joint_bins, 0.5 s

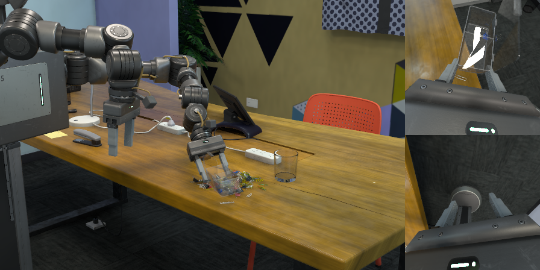R joints 122 -17 -139 50 -69 64 -48, 602 -22 273, -9 -3 -100, 35 -94 0, 73. L joints 82 61 -96 106 -31 -19 -93, 634 324 100, 67 -32 -68, -54 -83 -14, 61. Torso joints 671. Camera 1631 -935 706, -61 74 -29, 77 64 -1

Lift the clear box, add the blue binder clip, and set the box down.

129 127 127 127 128 129 128 186 122 120 133 58 126 149 155 136 126
